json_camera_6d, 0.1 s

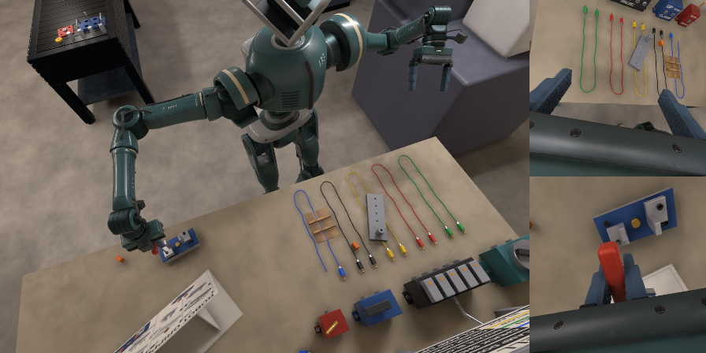R -350 221 922, 8 50 86, 92 -37 13, 16. L 536 -293 936, 0 97 23, -98 4 -21, 110. Base. Camera 1025, -7 -49 -87
{"right": {"position": [-0.350, 0.221, 0.922], "rotation": [-0.388, -0.782, 0.488, 0.918, -0.372, 0.133], "gripper": 0.016}, "left": {"position": [0.536, -0.293, 0.936], "rotation": [0.212, 0.222, -0.952, -0.977, 0.045, -0.207], "gripper": 0.110}, "base": [0.000, 0.000, 0.000]}

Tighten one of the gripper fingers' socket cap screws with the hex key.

{"right": {"position": [-0.350, 0.221, 0.922], "rotation": [-0.388, -0.782, 0.488, 0.918, -0.372, 0.133], "gripper": 0.000}, "left": {"position": [0.536, -0.293, 0.935], "rotation": [0.212, 0.222, -0.952, -0.977, 0.045, -0.207], "gripper": 0.110}, "base": [0.000, 0.000, 0.000]}
